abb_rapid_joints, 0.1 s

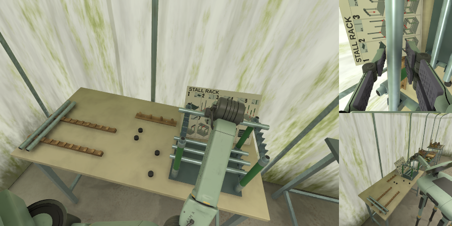R joints 56 103 -56 74 -81 84 84, 865 -111 297, 58 33 -74, -64 -38 -67, 32. Torso joints 569. Base. Camera 348 -272 781, 57 43 -70, 67 -74 9
MoveAbsJ [56.5,102.8,-55.9,74.0,-80.9,84.2,83.8], vmax, fine, tool0;
g_MoveTo 31.8;
Set_torso [568.7];
Set_base [0.0,0.0,0.0];

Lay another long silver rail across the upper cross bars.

MoveAbsJ [56.6,102.9,-55.8,73.9,-80.8,84.4,83.7], vmax, fine, tool0;
Set_base [0.1,0.1,0.0];
